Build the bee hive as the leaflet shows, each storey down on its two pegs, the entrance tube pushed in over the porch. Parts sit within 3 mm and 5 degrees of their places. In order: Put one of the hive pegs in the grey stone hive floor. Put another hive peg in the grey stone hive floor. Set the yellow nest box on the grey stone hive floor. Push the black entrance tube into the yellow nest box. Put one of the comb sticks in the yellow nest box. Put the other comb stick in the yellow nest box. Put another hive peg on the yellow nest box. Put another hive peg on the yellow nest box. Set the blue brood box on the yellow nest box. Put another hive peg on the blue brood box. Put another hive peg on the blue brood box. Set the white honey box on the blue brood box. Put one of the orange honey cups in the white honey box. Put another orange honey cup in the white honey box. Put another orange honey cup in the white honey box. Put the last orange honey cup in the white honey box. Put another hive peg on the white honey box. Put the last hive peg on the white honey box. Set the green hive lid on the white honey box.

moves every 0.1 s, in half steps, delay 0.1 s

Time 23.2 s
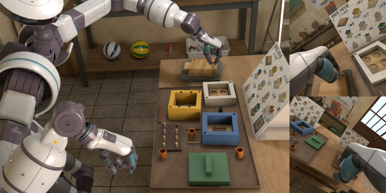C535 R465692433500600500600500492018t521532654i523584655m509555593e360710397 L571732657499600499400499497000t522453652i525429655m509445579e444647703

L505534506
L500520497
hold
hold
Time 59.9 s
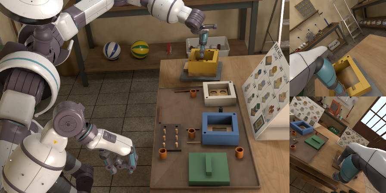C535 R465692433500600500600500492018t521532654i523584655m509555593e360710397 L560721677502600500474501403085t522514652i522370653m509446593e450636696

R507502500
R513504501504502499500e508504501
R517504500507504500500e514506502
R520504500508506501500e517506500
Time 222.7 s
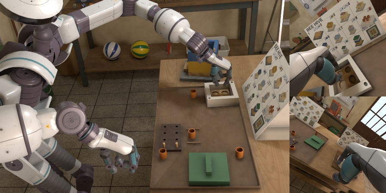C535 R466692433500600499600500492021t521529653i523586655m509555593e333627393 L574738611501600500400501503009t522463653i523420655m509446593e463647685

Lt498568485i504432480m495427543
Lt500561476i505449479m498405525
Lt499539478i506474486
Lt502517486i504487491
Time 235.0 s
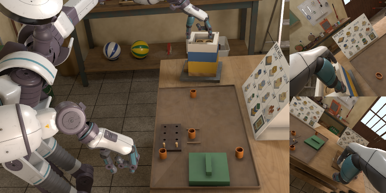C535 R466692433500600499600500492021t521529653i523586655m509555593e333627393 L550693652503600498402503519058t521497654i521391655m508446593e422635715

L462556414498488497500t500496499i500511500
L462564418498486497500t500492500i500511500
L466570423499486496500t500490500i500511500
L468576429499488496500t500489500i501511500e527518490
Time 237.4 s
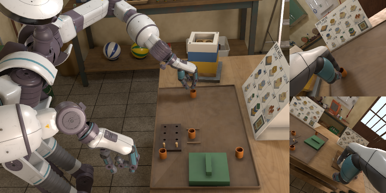C535 R466692433500600499600500492021t521529653i523586655m509555593e333627393 L535746619510599499401510499000t521456653i524429654m509446592e437654708

L499526498e506508495
L499514498
L500506500
hold
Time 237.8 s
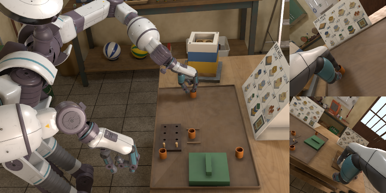C535 R466692433500600499600500492021t521529653i523586655m509555593e333627393 L535750619510599499401510499000t521457653i524428655m509446593e438656707

hold
Lt500497500i500502500
Lt500495500i500503500
hold
Lt500496500i500504500
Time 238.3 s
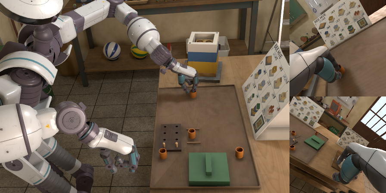C535 R466692433500600499600500492021t521529653i523586655m509555593e333627393 L535750619510599499401510499000t521453653i524430655m509446593e438656707

Lt500496500
Lt500498500
Lt500497499i500503499m500500499
Lt501494497i501506497m500500496
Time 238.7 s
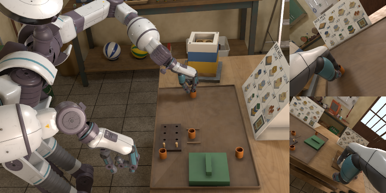C535 R466692433500600499600500492021t521529653i523586655m509555593e333627393 L535750619510599499401510499000t521451653i524431655m509446593e438656707

Lt501491496i502509496
Lm500500496
Lm500500496
Lm500500496
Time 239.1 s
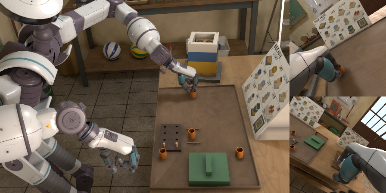C535 R466692433500600499600500492021t521529653i523586655m509555593e333627393 L535750619510599499401510499000t522450652i525433654m509446587e438656707

Lt501492498m500500496
Lm500500496
hold
L500490500m500500496
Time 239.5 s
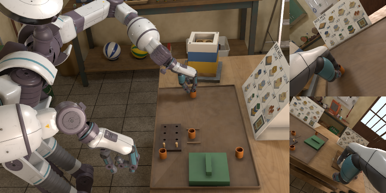C535 R466692433500600499600500492021t521529653i523586655m509555593e333627393 L535750619510599499401510499000t522450653i525432654m509445582e438656707

L500472500
L502446503
L504424509m500499498e484462509
L508406514500498500500e479452513
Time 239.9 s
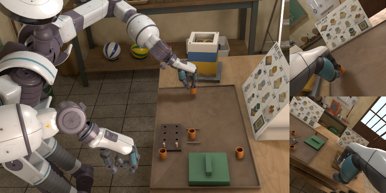C535 R466692433500600499600500492021t521529653i523586655m509555593e333627393 L535740620511599499401511499000t522450653i525432654m509445579e436651708

L511398522e475456513
L516398528500496500500e475458511
L519398536500496500500e476458508
L521404542501496502500e474466512
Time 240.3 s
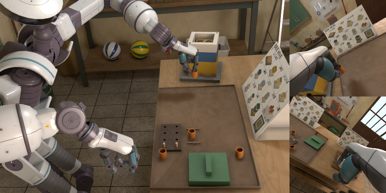C535 R466691433500600499600500492021t521529653i523586655m509555593e333627393 L538717626511599499401511497000t522450653i525432654m509444578e430642711

L525408548501496502500e477472509
L529414556500494500500e475476511
L535414564500494500500e479470505
L535434571501494502500
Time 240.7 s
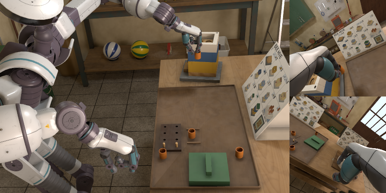C535 R466692433500600500600500492021t521529653i523586655m509555593e333627393 L544699638510599499401510493000t522450653i525432654m509444578e425636713

L542436578
L543462585500496500500
L547470592e494498505
L546488590502496499500e498498501
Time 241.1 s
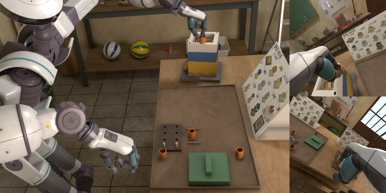C535 R466692433500600499600500492021t521529653i523586655m509555593e333627393 L554688656511599499401510490000t522450653i525432654m509444578e422635714

L542508581e500504500
L531534559e501512502
L516554533
L505560511500498500500
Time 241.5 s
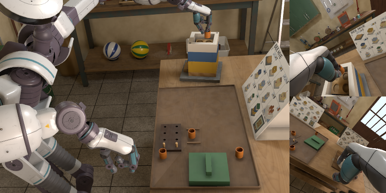C535 R466692433500600499600500492021t521529653i523586655m509555593e333627393 L561694670510599500401510489000t522450653i525432654m509444578e423637714

L501544502
L499528498
L499512498
hold
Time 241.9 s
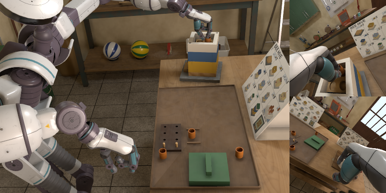C535 R466691433500600499600500492021t521529653i523586655m509555593e333627393 L561701670511599500401511488000t522450653i525432654m509444578e423639714

Lt502492497
hold
hold
L500502500
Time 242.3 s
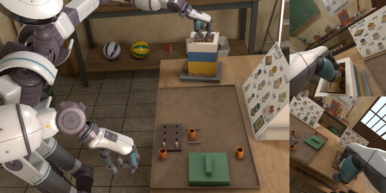C535 R466692433500600499600500492021t521529653i523586655m509555593e333627393 L561701670511599500401511488000t522450652i525432654m509444578e423639714

L500506500502500499500
L499510498
L499510498
L498510501
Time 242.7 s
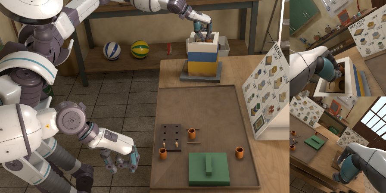C535 R466692433500600499600500492021t521529653i523586655m509555593e333627393 L561702670511599501401511488000t522450652i525432654m509444578e423640714

L498510501
L500510500
L500510500
L500510500
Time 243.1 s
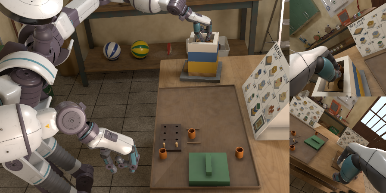C535 R466692433500600499600500492021t521529653i523586655m509555593e333627393 L561705670511599501401511488000t522450652i525432654m509444578e423641714

L500510500
L500508500e502496499
hold
hold
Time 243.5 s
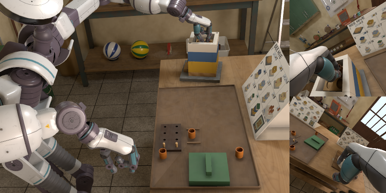C535 R466692433500600499600500492021t521529653i523586655m509555593e333627393 L561706670511599501401511488000t522450652i525432654m509444578e424640714

Lt501494498i500506498
Lt500498499i500502499
Lt500501500i500499500
hold
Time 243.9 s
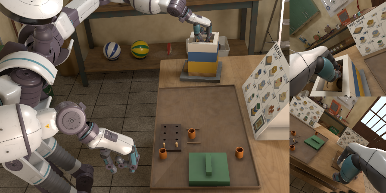C535 R466692433500600499600500492021t521529653i523586655m509555593e333627393 L561706670511599501401511488000t522451652i525431654m509444578e424640714

Lt500501500i500499500
Li500499500
L500498500t500501500
L498482501t501501500i500499500
L496464498i500500499
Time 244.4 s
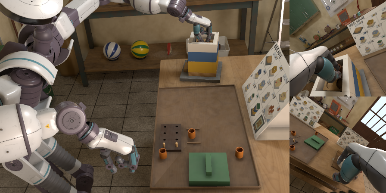C535 R466692433500600499600500492021t521529653i523586655m509555593e333627393 L561706670511599501401511488000t521452652i525430654m509444578e423640715

L493452483500502500500t500501500i500500501m500500502
L488454464t500502501i500499501m500501506
L485466432500504500500t499503501i499498501m500503507e511480492
L483482409500506500500m500501508e521482487
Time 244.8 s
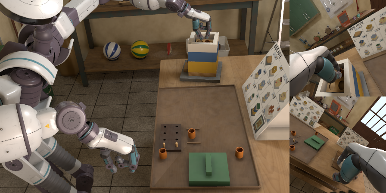C535 R466691433500600499600500492021t521529653i523586655m509555593e333627393 L558696665512599500401512489000t522454653i525429655m509445582e423637714

L479496397500506500500m500500504e525484484
L477508398501506502500i500499500m500500503
L480508395500508500500m500500503
L479524397500508503500e541498478
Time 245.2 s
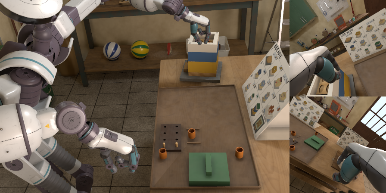C535 R466691433500600499600500492021t521529653i523586655m509555593e333627393 L554695642512599500401512494000t521456653i524428655m509446588e430635710

L479518397498510501500m500500503e539494476
L477520398500510500500m500499503e542492472
L480518398500512500500e543496471
L480528398498512501500e546500469
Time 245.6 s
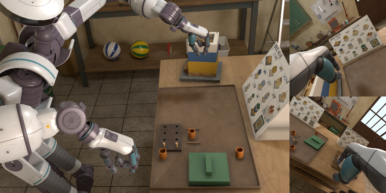C535 R466691433500600499600500492021t521529653i523586655m509555593e333627393 L549700620512599500401512501000t521456653i524427655m509446592e439634704

L480534398498512501500e548500465
L481528400498514501500
L481526400498514501500
L478538402498512501500e555510453
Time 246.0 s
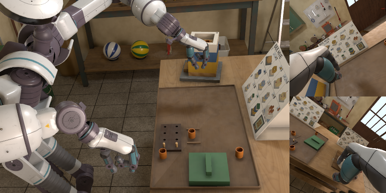C535 R466691433500600499600500492021t521529653i523586655m509555593e333627393 L545706597510599498401511511000t521456653i524427655m509445593e450635696

L479532401499512498500e552506452
L479534401500512500500e554512448
L481536403500510500500e555516443
L481540403498510501500e553520441
